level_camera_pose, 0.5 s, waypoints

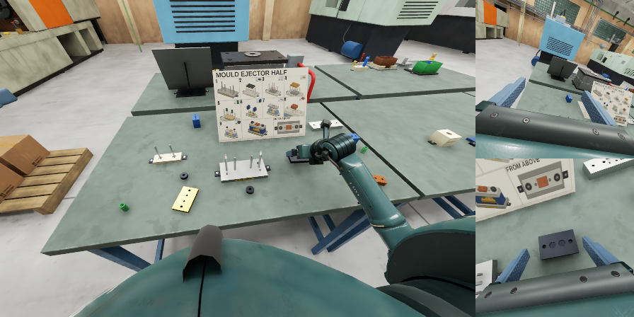R 257 434 454, -4 74 67, 100 0 6, 104. L -441 120 248, -5 7 100, 99 -11 5, 110. Base. Head -9 46. Camera 1342, 0 71 70, 100 0 0
R564608363496574567600500506104 L390530312495507600599489505110 B500500500 E500500

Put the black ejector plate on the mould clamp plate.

R565617368496574567600500506096
